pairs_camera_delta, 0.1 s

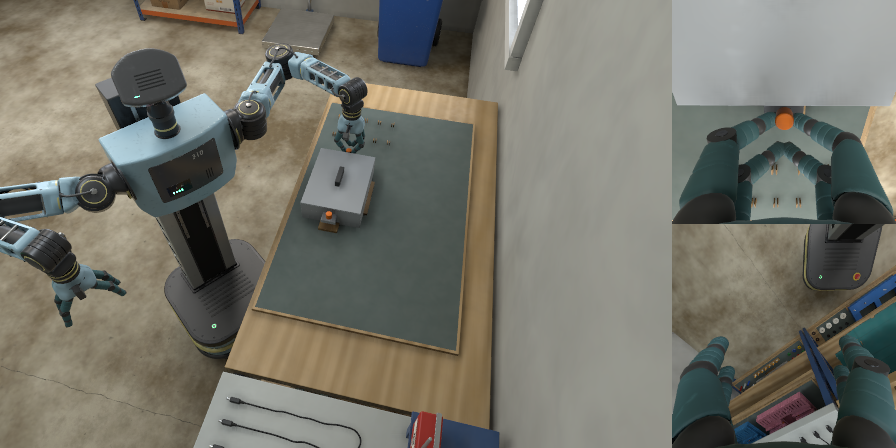R -589 187 1097, -1 60 80, 78 -49 38, 112, tips 19 -66 131, 19 66 131, -19 66 131, -19 -66 131. L 48 -261 1529, -1 61 80, -97 -19 14, 12, tips 18 15 130, 19 -14 131, -19 -5 130, -19 5 130. Base. Camera 1135, 1 -61 -80

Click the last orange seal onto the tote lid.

R: position x=+0 y=+0 z=+0 | L: position x=+0 y=-2 z=-3 rotation rx=-0.1 ry=+0.0 rz=+0.0 grip=-12 thumb thumb_x=+0 thumb_y=-18 thumb_z=-8 index index_x=+0 index_y=+29 index_z=-16 middle middle_x=+0 middle_y=+26 middle_z=-17 ring ring_x=+0 ring_y=-24 ring_z=-17 | base forward=+0 left=+0 turn_left=+0.0
